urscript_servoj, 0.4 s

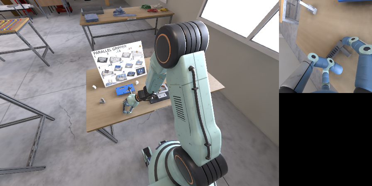R joints -3 31 130 100 47 14, 395 200 34, 21 73 -65, -19 -62 -76, 69, tips 0 28 102, 45 26 147, -41 24 146. Torso joints 278. Base. Camera 41 186 658, 55 -19 -81, -32 -95 0
servoj([-0.0446, 0.5475, 2.2753, 1.7408, 0.8140, 0.2434])
rq_move(132)
set_thumb([0.000, 0.028, 0.102])
set_index([0.045, 0.026, 0.147])
set_middle([-0.041, 0.024, 0.146])
set_torso([0.278])
set_base([0.000, 0.000, 0.0000])

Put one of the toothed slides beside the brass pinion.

servoj([-0.0449, 0.5485, 2.2737, 1.7394, 0.8143, 0.2465])
rq_move(159)
set_index([0.036, 0.022, 0.146])
set_middle([-0.030, 0.018, 0.146])
